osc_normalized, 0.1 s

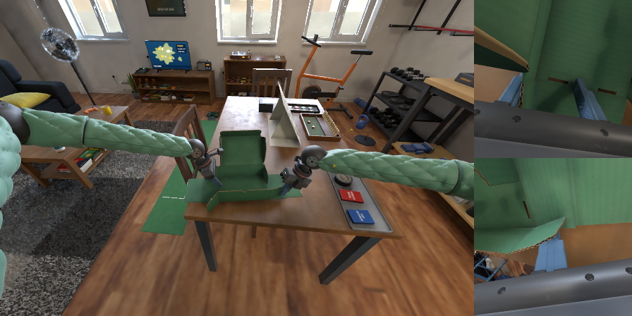R 618 -200 45, -3 38 -92, 7 -92 -38, 0. L 722 83 18, 5 -44 -90, -100 -7 -2, 62. Base. Head 0 40. Camera 146 -1 643, 76 0 -65, 0 -100 0

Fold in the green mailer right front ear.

[0.058, 0.082, 0.003, -0.052, 0.000, 0.001, 0.99, 0.000, 0.000, 0.000, 0.000, 0.000, 0.000, -0.12, 0.000, 0.000, 0.000, 0.000, 0.000]
